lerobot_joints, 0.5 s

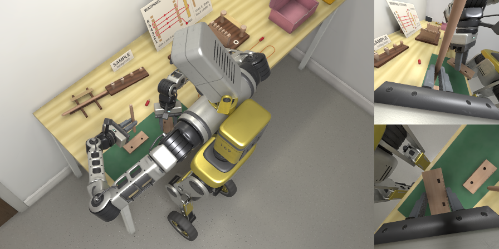R joints 52 12 -81 114 -110 89 -44, 222 63 93, -26 22 -94, 63 78 0, 46. L joints 20 73 -50 109 -34 52 -102, 328 169 140, 1 -95 -31, -100 -1 1, 11. Torso joints 457. Base. Camera -266 623 1557, 26 -38 -89, -74 -67 6
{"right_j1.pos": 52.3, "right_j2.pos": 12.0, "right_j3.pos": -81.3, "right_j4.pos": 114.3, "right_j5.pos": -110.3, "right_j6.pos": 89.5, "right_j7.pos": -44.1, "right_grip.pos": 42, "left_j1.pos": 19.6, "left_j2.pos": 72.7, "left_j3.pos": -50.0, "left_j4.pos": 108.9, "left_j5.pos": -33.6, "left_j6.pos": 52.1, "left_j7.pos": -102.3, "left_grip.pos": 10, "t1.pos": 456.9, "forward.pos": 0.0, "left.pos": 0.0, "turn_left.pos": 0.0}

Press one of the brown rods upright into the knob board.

{"right_j1.pos": 52.3, "right_j2.pos": 12.0, "right_j3.pos": -81.3, "right_j4.pos": 114.3, "right_j5.pos": -110.3, "right_j6.pos": 89.5, "right_j7.pos": -44.1, "right_grip.pos": 32, "left_j1.pos": 19.2, "left_j2.pos": 72.2, "left_j3.pos": -50.3, "left_j4.pos": 108.7, "left_j5.pos": -34.3, "left_j6.pos": 52.2, "left_j7.pos": -103.1, "left_grip.pos": 0, "t1.pos": 457.0, "forward.pos": -0.1, "left.pos": -0.1, "turn_left.pos": 0.0}
